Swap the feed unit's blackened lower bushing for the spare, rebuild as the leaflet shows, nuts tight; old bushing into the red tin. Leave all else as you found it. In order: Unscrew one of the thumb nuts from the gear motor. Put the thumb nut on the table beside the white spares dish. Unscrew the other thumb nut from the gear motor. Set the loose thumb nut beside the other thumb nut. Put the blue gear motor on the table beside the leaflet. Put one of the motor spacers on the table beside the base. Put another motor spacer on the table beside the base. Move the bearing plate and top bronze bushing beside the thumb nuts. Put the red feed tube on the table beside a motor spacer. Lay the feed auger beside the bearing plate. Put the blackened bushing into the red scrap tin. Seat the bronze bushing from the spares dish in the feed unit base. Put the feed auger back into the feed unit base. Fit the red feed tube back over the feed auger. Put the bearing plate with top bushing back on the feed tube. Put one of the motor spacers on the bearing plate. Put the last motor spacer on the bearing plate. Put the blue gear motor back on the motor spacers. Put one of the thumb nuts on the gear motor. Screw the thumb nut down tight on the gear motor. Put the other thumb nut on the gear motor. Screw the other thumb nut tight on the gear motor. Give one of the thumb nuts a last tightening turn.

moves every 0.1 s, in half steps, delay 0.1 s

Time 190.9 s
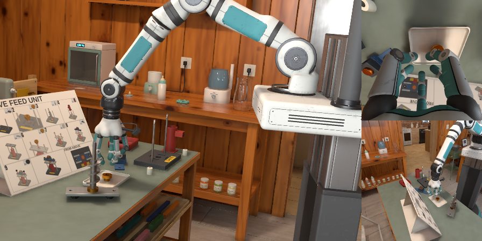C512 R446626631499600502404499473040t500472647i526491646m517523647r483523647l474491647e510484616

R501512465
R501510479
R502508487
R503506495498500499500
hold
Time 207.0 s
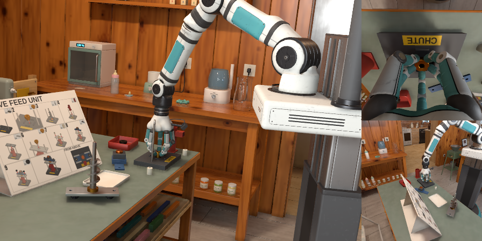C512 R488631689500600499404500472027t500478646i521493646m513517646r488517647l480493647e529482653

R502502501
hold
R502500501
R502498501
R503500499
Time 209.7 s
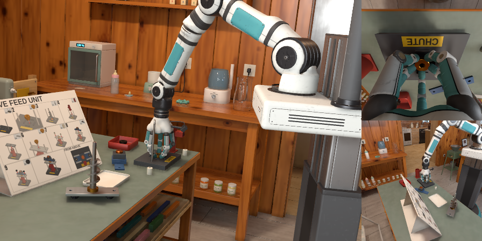C512 R488633689500600500404500472030t500476647i523492647m515518647r487518647l479493647e529484653

Rt500500499m499501499l499500499
Rt500498499i501500499m500501499r498502499l498499499
Rt500497499i502499499m501503499r497504500l496499499
Rt500497500r496504501l496499500
Rm501501500r496505501l495499501
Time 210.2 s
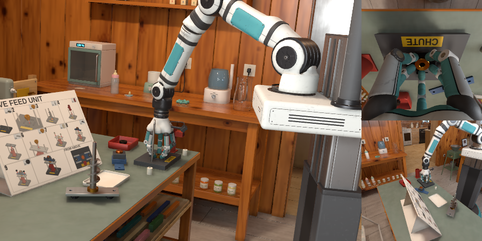C512 R488633689500600500404500473034t500473646i525491645m515520645r486518645l478493645e528484653

Rt500500501i500500501m501501501r496505502
Ri499501500m502501501r496506502l495498502
hold
Rr496506503l495497502
Ri499500500r496506503
Rm502502501l495497502
R502492501r495507503
R502484501
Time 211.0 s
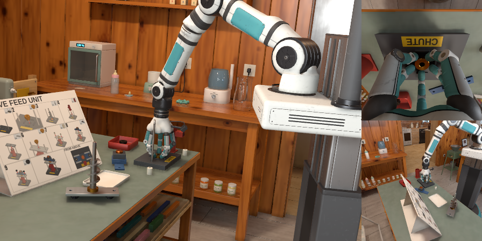C512 R488632689500600500404500473037t500474647i524492646m516521646r484521646l475491646e529483653

R503468499m500500501
R504454497m499499500r499502501l501501500
R501434498i501500501r502498499
R501418498r503496499
R503410499m499500500
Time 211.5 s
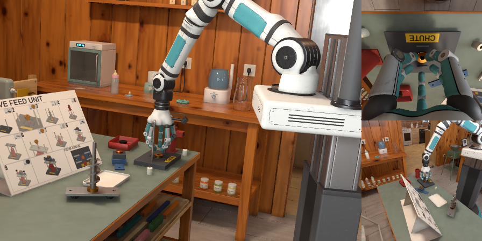C512 R488620689500600500404500473040t500473647i525492646m516521647r482525648l473491647e533473649

R503410499t500502500i499500500m499500500r502497499l502501500
R501416498t500505500i496501500m497497500r503496499l505502500
R500424496i495502500m497496500r504495499l506502500
R496424485m497496500
R488420470t500505497i493502497m496494497r505494497l508503496
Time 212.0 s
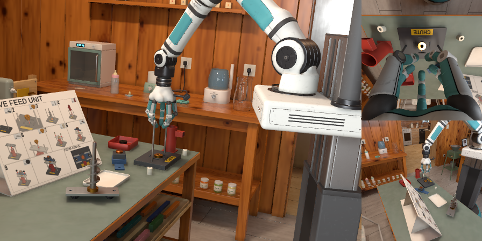C512 R488598689500600500404500473030t500478647i522493647m514519647r486519647l478493647e541460641

R479424446t500501500i499500500m499499500r501499500l501501499
R469436425
R462452411
R461466406l499499501
R460476403
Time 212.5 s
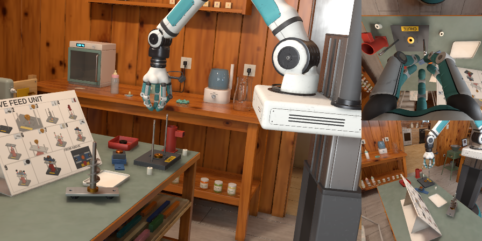C512 R480581671500600501404500473026t500479647i520493647m512517647r488517646l480494646e544451628

R459484401
R457492400
R457496400
R459500401
R459504401
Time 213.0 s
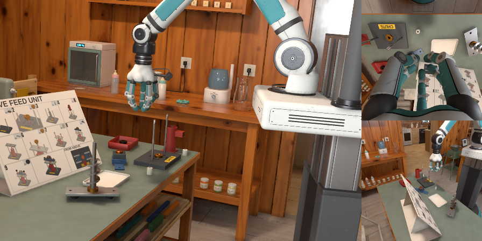C512 R468579644500600501404501473026t500479647i520493647m512517647r488517646l480493647e540450616

R458508402
R458512402
R458514402
R459514401
R460518403
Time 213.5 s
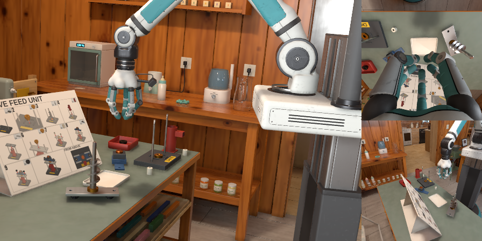C512 R455582617500600501404501473026t500479647i520493647m512517647r488517646l480493647e532454606

R460522403
R462522411
R467522420
R475520437
R480516453
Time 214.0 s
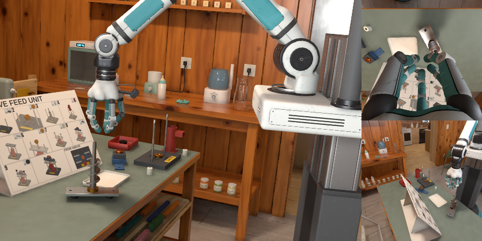C512 R444589591501600501404501473026t500479647i520493647m512517647r488517646l480493647e523462596

R488512470
R492510480
R496508489
R498506495
R501502498
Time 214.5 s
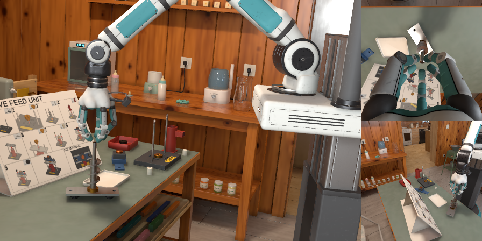C512 R442592586500600500404500473026t500479647i520493647m512517647r488517646l480493647e521465593

hold
hold
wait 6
R503498504
R502498505
hold
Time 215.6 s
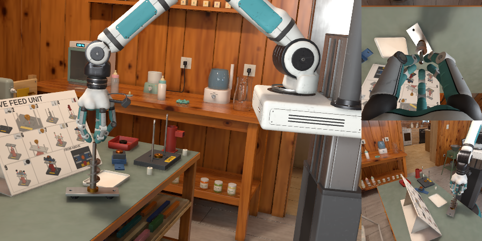C512 R442592586500600500404500473026t500479647i520493647m512517647r488517646l480493647e521465594

hold
hold
R503510504
R503526504
R501538503
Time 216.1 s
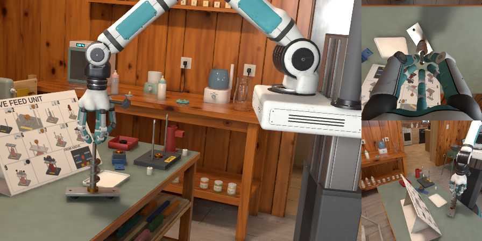C512 R442595586500600500404500473026t500479647i520493647m512517647r488517646l480493647e519467594

R501542503
R504538502
R504526502
R502516501
R501510503
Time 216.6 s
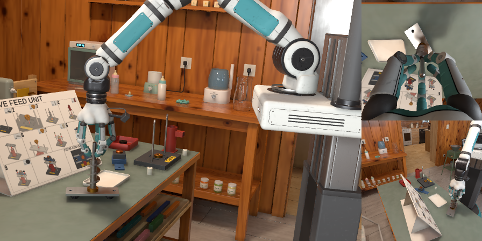C512 R441604586500600500404500473026t500479647i520493647m512517647r488517646l480493647e516471593

hold
hold
Rt500503500i498501500m499499500r501499500l502501500
Rt500506500i495502500m497496500r503496500l505502500
hold
Rt500506500i495502500m497496500r503496500l505502500
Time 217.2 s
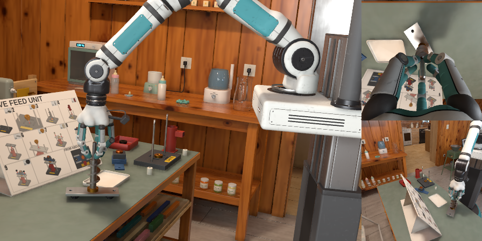C512 R441605586500600500404500473017t500484647i516495647m510514647r490514647l484495647e515472593

Rt500506500i495502500m497495500r503496500l505502500
Rt500506500i495502500m497496500r503496500l505502500
Rt500506500i494502500m497495500r503496500l506502500
Rt500500499i496501499m499499499r503495500l506502499
Ri499500499r500499500l507502500
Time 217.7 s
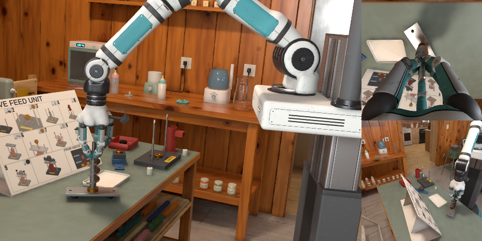C512 R441604586500600500404500473010t500488648i512496648m508511648r493510648l489497648e516472593

Rt500510495i488503494m493490494r506491494l513504495
Rt500524485i470510477m482475479r517476478l528509477
Rt500530479i462512467m477469469r522470468l536511465
Ri464512468
Rt500527480r521471470l535510467
Ri465512469
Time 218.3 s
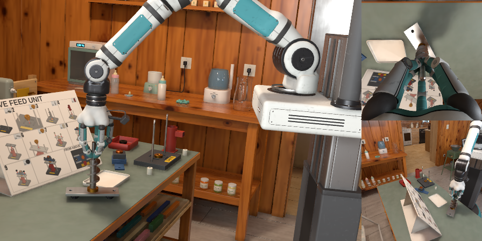C512 R441605586500600500404500472006t500491647i510497647m507510647r493509647l491498647e515472593

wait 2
R502488501
R502476501
R502464501t500529478i464513466m478468467r523470467l537510464
R502458505t500527480i465512469m479470470r522471470l535510467
R498462523t500530477i462513464m477467465r524468465l538511462
R492472545t500533473i459514458m475464459r525466459l541512456
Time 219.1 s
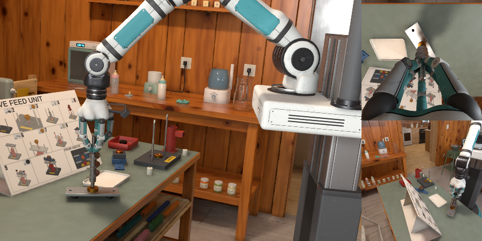C512 R441598587500600500404500472006t500491647i510497647m507510647r494509647l491498647e518468594

R484478570t500535469i457515452m473462453r527464453l543512450
R480480588
R479480601i457515453
R482482607r527464454l543512451
R489484612
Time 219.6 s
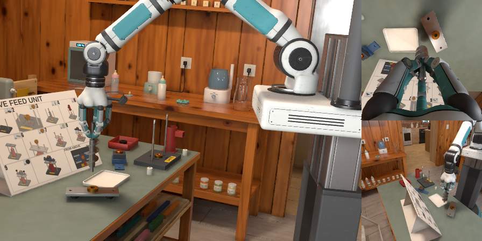C512 R436593611500600500404500472005t500492646i510497647m507510647r494509646l491498647e518469605

R495484613
R504486613
R511486612
R524488609
R533490607
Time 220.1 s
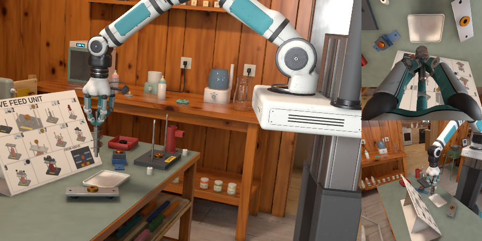C512 R436590639500600500404500473005t500492646i510497647m507510647r494509646l491498647e519470619

R545492601
R556492596
R566494589i458516453
R575496584
R581500576
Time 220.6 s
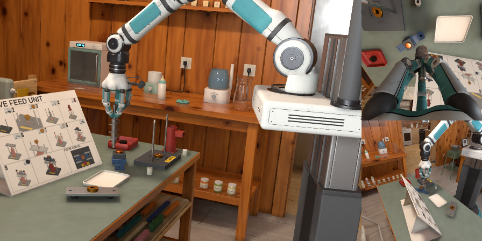C512 R453590667500600500404500472005t500492646i510497647m507510647r494509646l491498647e527466631

R586500570
R592504562
R594508558
R590514549
R582516541
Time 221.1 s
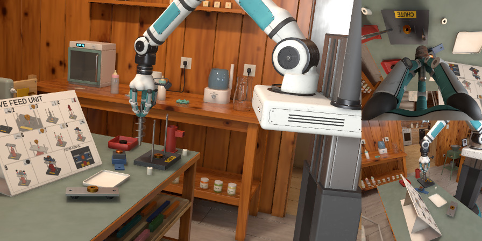C512 R474592683500600500404500473005t500492646i510497647m507510647r494509646l491498647e537461638

R565518531
R547520522
R530518512
R518516504i458517454m474462454
R508510502
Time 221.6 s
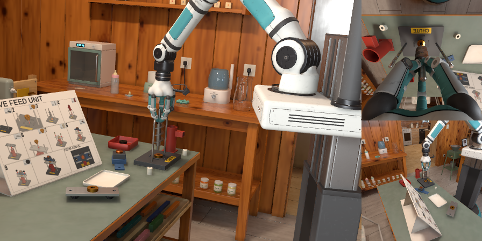C512 R488598689500600500404500472005t500492646i510497647m507510647r494509646l491498647e540461643

R504506500
hold
R503498499
hold
hold
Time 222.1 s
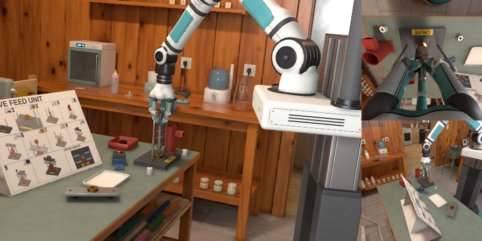C512 R488600690500600500404500473005t500492646i510498647m507510647r494509646l491498647e540462643

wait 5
R502496496
hold
R502494496
hold
R501496498
hold
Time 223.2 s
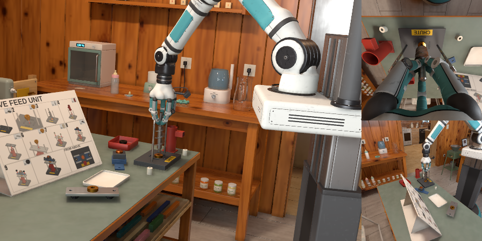C512 R488600689500600500404500473005t500492646i510498647m507510647r494509646l491498647e540462643

R503500499497498501500
R503502499496498503500
R502504501496500503500
R502504501
R503504499
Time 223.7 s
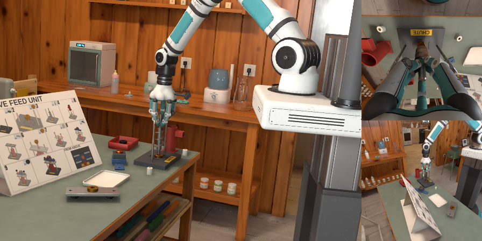C512 R488601689499600498404498472005t500492646i510498647m507510647r494509646l491498647e540463645

R502504496
R502506496
R503504499
R503500499
hold
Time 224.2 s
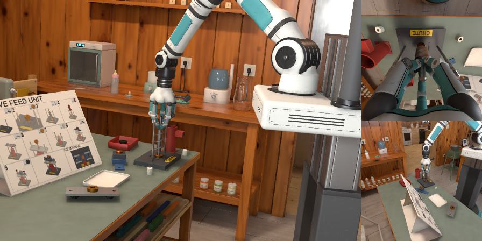C512 R488603689499600498404498472005t500492646i510498647m507510647r494509646l491498647e539464645

R501496498
hold
hold
R503496499i458518454r528465453
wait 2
R501502498
R501508498
R503508499
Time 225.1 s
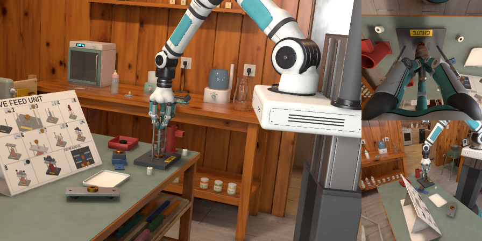C512 R488605689499600498404498472005t500492646i510498647m507510647r494510646l491498647e538465646

R503506499
R503504499
R501504498t500527479i465513468m478468468r524470467l536510465
Rt500510495i486506492m491488492r510488492l514504491
Rt500499500i500501500m500500501r500500501l499500500
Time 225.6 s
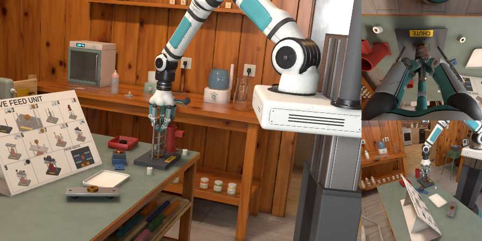C512 R488606689499600498404498472006t500492646i510498647m507510647r494510647l491498647e538466646

Ri501501500m500501500r500501500
Rt500500499i501501499m500500499r500500499l500500499
Rt500500499m500500499r500500499
Rt500498499i502500499m501501499r499501499l499499499
Rt500493499i505498499m504504499r496505499l494497499
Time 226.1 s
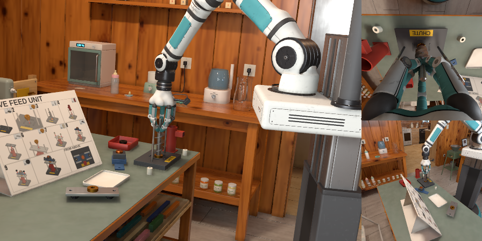C512 R488606689499600498404498472011t500489646i513498647m508513647r492512647l488498647e538466646

Rt500490499i507496499m505506498r495506498l492496499
Rt500493501i505497500m504504500r496504500l494497500
Ri502498500m501501500r499501500
Rt500500501m499499501
Rt500501500
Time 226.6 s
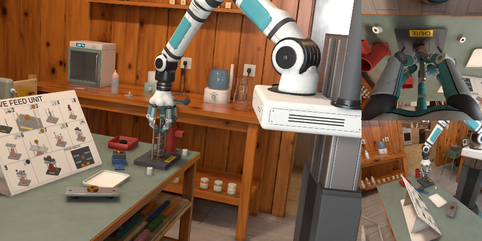C512 R488606689499600498404498472023t500481647i519494646m511516647r489516646l482494647e538466646

hold
Rm500499500
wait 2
R503488499
R503478499
R503464499
R504452497
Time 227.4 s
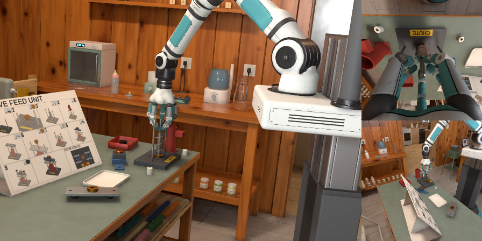C512 R488601689499600498404498472023t500481647i519494646m511515647r489516646l481494647e539464645

R501444498
R502444501t500498500i502499501m501502500r499501501l498499500
R504454511t500495500i505498501m503504500r497504501l495498500
R509466524t500491500i508497500m505507500r495507500l492497500
R514474549t500489500i510497500m506509500r494509500l490497500
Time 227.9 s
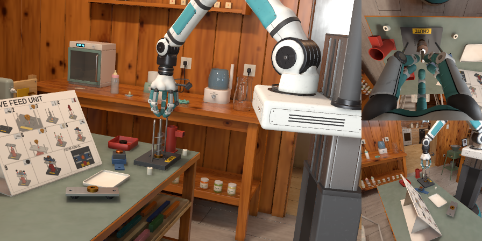C512 R489590692499600498404498472031t500476647i522493647m514519647r486519647l478493646e544458642

R521482572t500489500i511496500m507510500r493510500l489496500
R524492589503500499500t500489500i512496500m507510500r493510500l488496500
R526504599t500491500i510497500m506508500r494508500l490497500
R527522597
R525538592
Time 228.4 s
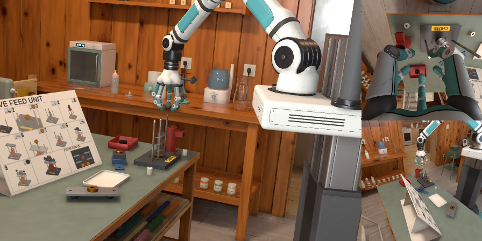C512 R495590715499600498404499472061t500461647i537488647m522531647r478531647l463488646e546465653

R521552572503502499500
R515560552
R510556529
R507546514
R503532504
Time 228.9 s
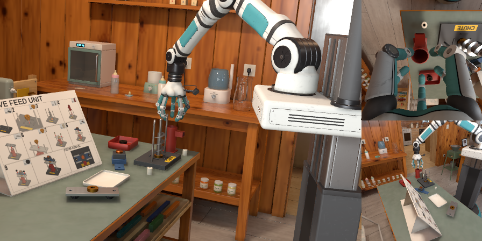C512 R498605728500600499404500473064t500460647i538488647m523532647r477532647l462488647e544478663

R502522501
R503516499
R501510498
R501502498
hold
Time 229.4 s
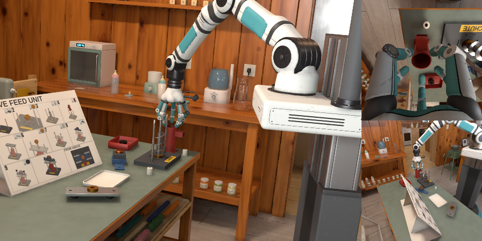C512 R498609729500600500404500473064t500460647i538488647m523532647r477532647l462488647e543481665

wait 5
R502506496
R504516497
R504520497503500499500
R504516497
R502510496500500500500
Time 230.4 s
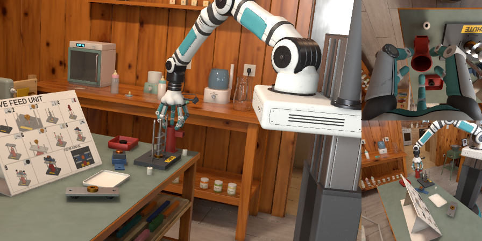C512 R499613729500600500404500473064t500460647i538488647m523532647r477532647l462488647e543483665

R501506498
hold
R501500498
Rt500502500i498500500m499498500r501499500l501500500
Rt500506500i495502500m497496500r503496500l505501500
Rt500509500i491503500m495493500r505493500l508503500
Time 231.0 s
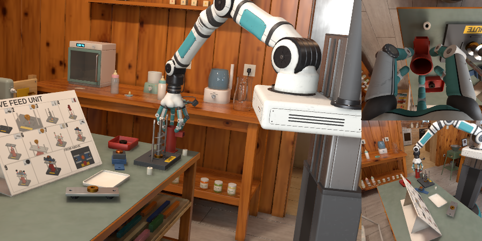C512 R498614729500600500404500473062t500461647i537488647m523531647r477532647l462488646e542484666

Rt500511500i490503500m494491500r506491500l510503500
Rt500511500i489503500m493490500r507490500l511504500
Rt500506497i493502497m496494497r504494497l507502497
Rt500517491i477507487m486481487r513481488l522507488
Rt500528483i464512475m478470475r522469475l535511476
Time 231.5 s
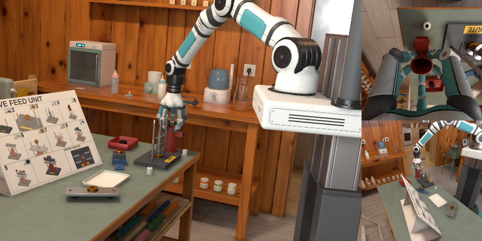C512 R499614729500600500404500473047t500468648i530490647m518525647r482526647l470490647e542484666

Rt500531481i461513472m476467472r524467472l538513473
Ri462512473m477468473
Ri462511473r522467473
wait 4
R503492499
hold
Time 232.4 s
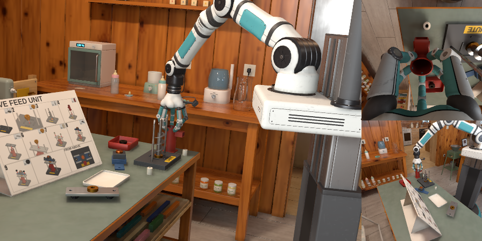C512 R498615729500600500404500473044t500470646i529492646m518524646r483525646l471491646e542484666

hold
R502494496
hold
R501492498
R501486498
R501476498
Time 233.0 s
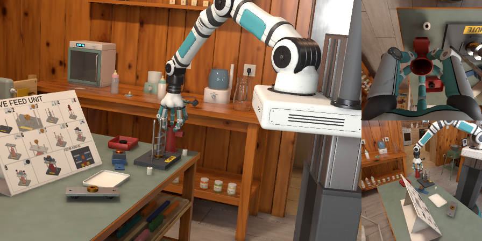C512 R498614729500600500404500473044t500470646i529492646m518524646r483525646l471491646e543484665

R502460496
R498442495
R491424491
R482410487t500529483i461510473m476468473
R471404482
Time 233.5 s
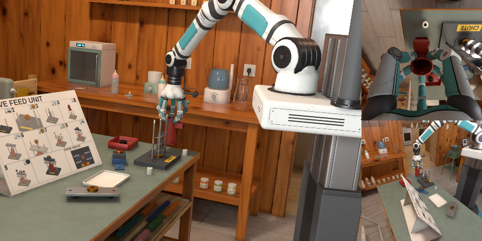C512 R497600728500600500404500473044t500470646i529492646m518524646r483525646l471491646e544474660

R462404473
R454408462
R451412454
R454418443
R464424432
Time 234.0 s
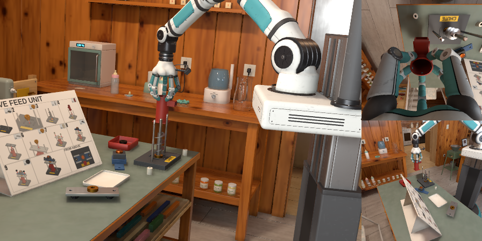C512 R485577719500600500404500473044t500470646i529492646m518524646r483525646l471491646e544464650

R482436421
R498448415500498500500
R516464415i461509473r521466473
R528478423
R529494439
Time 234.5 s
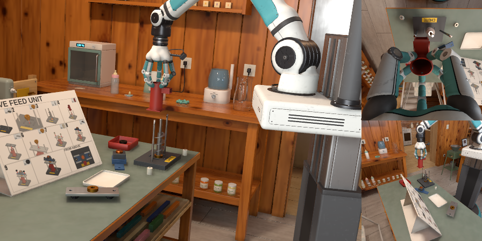C512 R483564697500600501404500472044t500470646i529492646m518524646r483525646l471491646e550451635

R523502456
R517508473
R511510485
R508508493
R504504495
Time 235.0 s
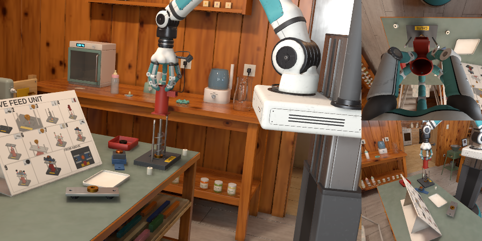C512 R488566689500600500404500472044t500470646i529491646m518524646r483525646l471491646e552448632

R503500499
hold
hold
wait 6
R503498499
hold
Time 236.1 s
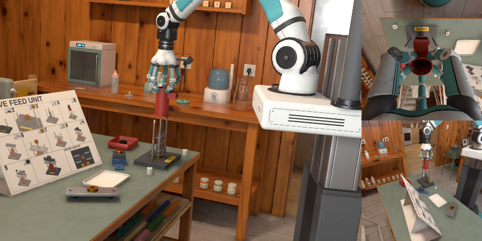C512 R488568689500600500404500472044t500470646i529491646m518524646r483525646l471491646e552448632

hold
hold
R501508498
R503522499
R503544499
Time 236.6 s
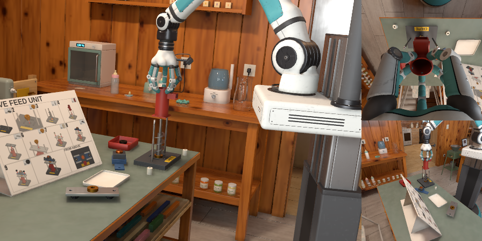C512 R488570689500600500404500472044t500470646i529491646m518524646r483525646l471491646e550449633

R502560501497500501500i461508473m476469473r520465473
R503574499
R503580499
R503580499
R503576499
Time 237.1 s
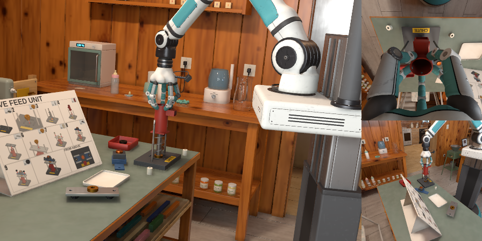C512 R488589689500600499404500472044t500470646i529492646m517524646r482525646l471490646e543458641

R503562499
R501548498
R501532498
R504522497
R503512499
